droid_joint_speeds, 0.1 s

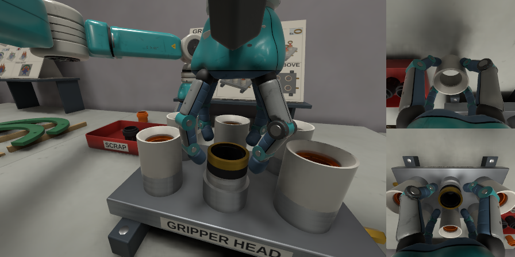R joints 99 7 -71 91 93 -91 40, 311 107 137, 1 0 -100, 45 89 1, 66, tips 0 -40 123, 39 0 123, 0 39 123, -40 0 123. L joints 70 57 -64 81 -94 88 10, 539 317 60, -1 -1 -100, 89 -46 0, 52, tips 0 32 122, 31 0 123, 0 -33 123, -34 0 123. Torso joints 405. Base. Head 34 21. Camera 155 52 217, 78 52 -35, 56 -83 0

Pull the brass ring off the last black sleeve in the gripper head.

[-0.02, 0.00, -0.02, 0.02, -0.02, 0.02, 0.01, 0.48, 0.000, 0.000, 0.000, 0.000, 0.000, 0.000, 0.000, 0.000, 0.000, 0.000, 0.000, 0.000, -0.09, -0.05, -0.04, -0.03, -0.07, -0.11, -0.01, 0.71, 0.000, 0.000, 0.000, 0.000, 0.000, 0.000, 0.000, 0.000, 0.000, 0.000, 0.000, 0.000, 0.000, 0.000, 0.000, 0.00, 0.00, 0.00]
